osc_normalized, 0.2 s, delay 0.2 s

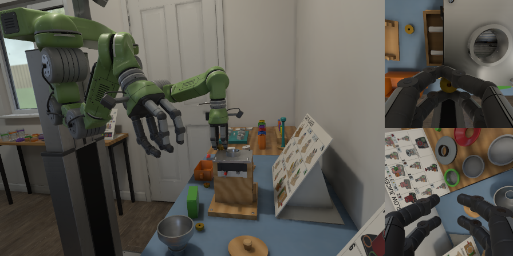R 512 -429 330, 52 -28 -81, -72 38 -59, 24, tips 18 -20 146, 18 20 147, -18 20 146, -18 -20 147. L 551 -4 194, 0 0 -100, -2 -100 0, 0, tips 20 -3 141, 18 -9 148, -18 -4 145, -18 5 146. Base. Camera 699 -873 466, -27 94 -21, 96 26 -8

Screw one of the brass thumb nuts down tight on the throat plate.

[0.003, -0.001, -0.002, 0.000, 0.000, 0.000, 0.62, 0.000, 0.000, 0.000, 0.000, 0.000, 0.000, 0.000, 0.000, 0.000, 0.000, 0.000, 0.000, 0.003, -0.002, -0.001, 0.002, 0.002, 0.472, 0.86, 0.001, 0.159, 0.071, 0.000, -0.217, 0.122, 0.000, -0.205, 0.113, 0.000, 0.211, 0.115, 0.000, 0.000, 0.000]
